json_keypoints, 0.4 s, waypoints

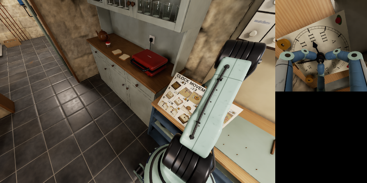R 88 -582 903, -1 0 -100, 86 51 0, 24, tips 0 -21 132, 18 9 132, -17 9 132. Base. Camera 32 160 1529, 51 -42 -75, -64 -77 0
{"arm": {"points": [88.6, -582.3, 1022.6, 68.6, -593.2, 902.8, 106.6, -570.4, 902.5], "thumb": [0.0, -20.8, 132.3], "index": [17.5, 9.4, 132.2], "middle": [-17.3, 9.4, 131.9]}, "base": [0.0, 0.0, 0.000]}

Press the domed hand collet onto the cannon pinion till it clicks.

{"arm": {"points": [79.3, -581.2, 1048.3, 58.9, -595.2, 928.7, 98.4, -571.9, 928.0], "thumb": [0.0, -20.9, 132.5], "index": [17.9, 9.4, 132.0], "middle": [-18.4, 10.3, 132.8]}, "base": [0.0, 0.1, 0.000]}
